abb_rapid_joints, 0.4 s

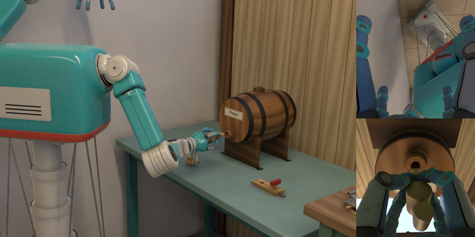R joints -25 32 -4 111 -73 -49 59, 354 -555 136, 76 -65 4, 44 55 71, 17, tips 0 -11 122, 13 0 122, 0 19 123, -16 0 122. L joints 147 14 -92 36 -36 115 -30, 350 -57 641, 0 0 -100, 0 -100 0, 126, tips 0 73 123, 73 0 123, 0 -73 123, -73 0 123. Torso joints 447. Base. Camera -1355 -784 705, 94 21 -28, 22 -97 1
T_ROB_R: MoveAbsJ [-24.6,31.5,-4.4,111.2,-72.5,-48.9,58.6], vmax, fine, tool0;
T_ROB_R: g_MoveTo 16.6;
T_ROB_R: Set_thumb [0.0,-10.8,122.1];
T_ROB_R: Set_index [12.9,0.0,121.8];
T_ROB_R: Set_middle [0.0,19.3,122.7];
T_ROB_R: Set_ring [-16.0,0.0,122.3];
T_ROB_L: MoveAbsJ [147.2,14.5,-91.6,35.9,-35.6,115.0,-29.5], vmax, fine, tool0;
T_ROB_L: g_MoveTo 126.1;
T_ROB_L: Set_thumb [0.0,72.7,123.1];
T_ROB_L: Set_index [72.8,0.0,123.1];
T_ROB_L: Set_middle [0.0,-72.8,123.1];
T_ROB_L: Set_ring [-72.8,0.0,123.1];
Set_torso [446.6];
Set_base [0.0,0.0,0.0];

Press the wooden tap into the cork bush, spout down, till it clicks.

T_ROB_R: MoveAbsJ [-23.4,32.3,-4.1,109.0,-73.6,-47.9,60.0], vmax, fine, tool0;
T_ROB_R: g_MoveTo 1.9;
T_ROB_R: Set_thumb [0.0,13.7,104.1];
T_ROB_R: Set_index [-21.1,3.0,92.8];
T_ROB_R: Set_middle [-1.0,-19.7,90.8];
T_ROB_R: Set_ring [21.0,2.0,92.3];
Set_base [-0.1,0.0,0.0];
